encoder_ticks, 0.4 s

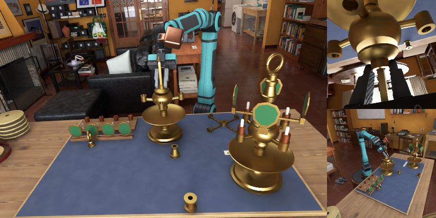R joints 15 -11 103 21 48 -32, 681 -98 1094, 69 10 -71, -14 99 0, 23. Base. Camera 1421 156 1405, -83 -28 -47, -28 96 -8
2213,1921,3225,2292,2590,1688,23,0,0,2048

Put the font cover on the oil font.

2213,1920,3236,2296,2582,1683,0,0,0,2048
